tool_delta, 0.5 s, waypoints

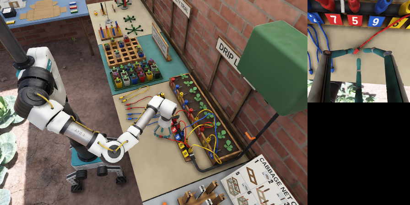R 41 1107 601, -10 99 0, -13 -1 -99, 34, tips 0 -24 199, 20 11 199, -20 12 200. Base. Camera 1156, -1 79 62, 100 1 0

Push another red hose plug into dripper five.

R499500535500497505501i500500500m500500500 B500500500
